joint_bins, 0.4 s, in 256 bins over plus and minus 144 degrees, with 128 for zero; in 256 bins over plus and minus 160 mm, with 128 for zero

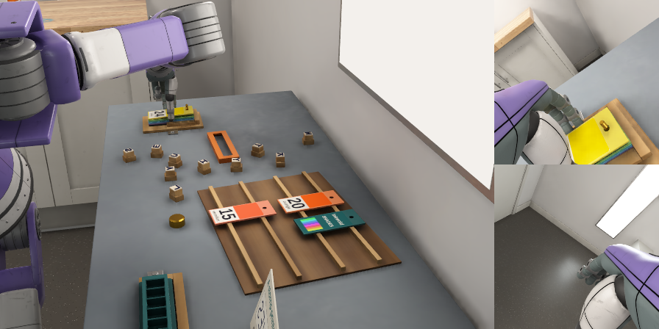R joints 154 26 -78 132 -86 100 -74, 355 -9 281, 0 0 -100, 100 0 0, 96, tips 15 -12 123, 21 106 124, 4 106 125, -13 107 122. L joints 115 116 113 83 -77 -40 -28, -461 424 35, 0 2 -100, 100 -1 0, 49, tips 14 -14 124, 24 -77 125, 6 -77 126, -10 -42 58. Torso joints 357. Base. Camera 904 380 532, -89 15 -43, 18 98 -3

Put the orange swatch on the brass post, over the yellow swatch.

128 128 128 128 128 128 128 255 128 128 128 128 128 128 128 128 128 128 128 128 125 123 127 133 128 124 129 166 128 133 128 128 122 128 128 122 128 128 128 131 128 128 128 128
